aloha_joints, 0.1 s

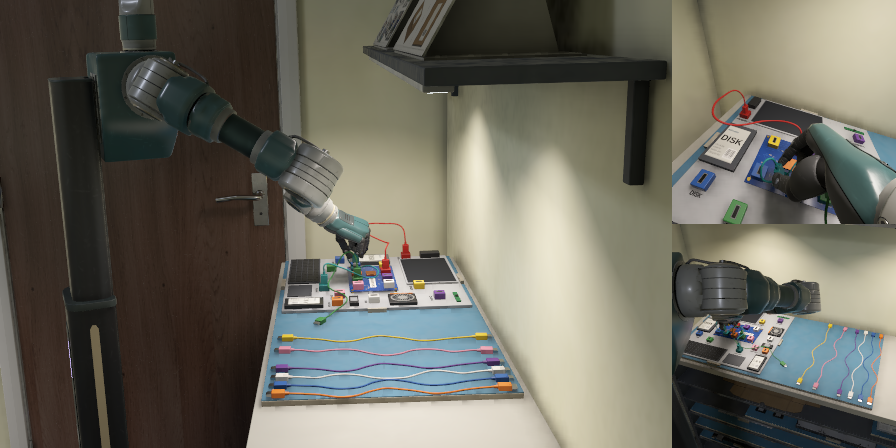R joints 56 37 -96 108 7 -67 125, 521 -19 74, 20 37 -91, 91 -41 4, 4, tips 15 34 124, 15 60 126, 6 45 63, -10 43 57, -22 42 51. Torso joints 856. Camera -209 -1780 593, 35 91 -23, 93 -37 -3
[0.976, 0.647, -1.668, 1.882, 0.127, -1.174, 2.187, 0.04, 0.015, 0.034, 0.124, 0.015, 0.060, 0.126, 0.006, 0.045, 0.063, -0.010, 0.043, 0.057, -0.022, 0.042, 0.051, 0.856]

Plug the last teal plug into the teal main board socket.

[0.973, 0.645, -1.668, 1.874, 0.126, -1.168, 2.186, 0.00, 0.016, 0.045, 0.121, 0.017, 0.048, 0.122, 0.006, 0.045, 0.063, -0.010, 0.043, 0.057, -0.021, 0.042, 0.050, 0.855]
